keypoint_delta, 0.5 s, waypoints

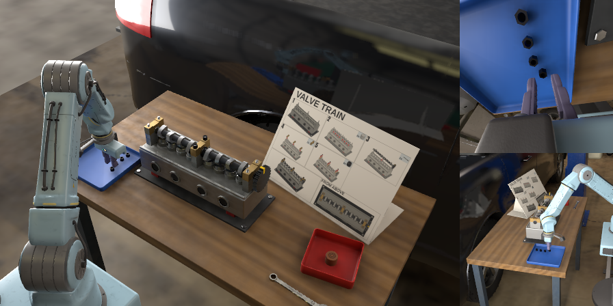R -400 989 1147, 0 100 0, 81 -1 -58, 22. Base. Camera 1030, 0 64 77, 100 0 0

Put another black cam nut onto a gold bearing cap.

R501521497499499501500499501 B500500500
